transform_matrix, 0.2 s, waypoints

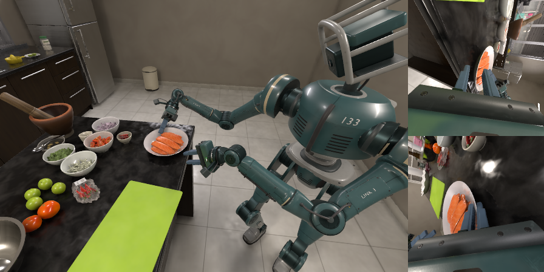R 434 -577 31, 73 34 -59, -16 -76 -64, 6. L 453 -306 67, 35 -81 -47, 1 -49 87, 28. Camera 758 152 595, -51 -61 -61, -78 63 2
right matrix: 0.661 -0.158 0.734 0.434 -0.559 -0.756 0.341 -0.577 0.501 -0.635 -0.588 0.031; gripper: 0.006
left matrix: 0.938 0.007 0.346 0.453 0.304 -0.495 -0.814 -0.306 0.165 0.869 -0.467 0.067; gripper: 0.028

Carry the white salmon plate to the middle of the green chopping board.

right matrix: 0.667 -0.164 0.727 0.441 -0.546 -0.772 0.326 -0.558 0.508 -0.614 -0.604 0.027; gripper: 0.000
left matrix: 0.938 0.008 0.345 0.453 0.304 -0.495 -0.814 -0.306 0.165 0.869 -0.467 0.067
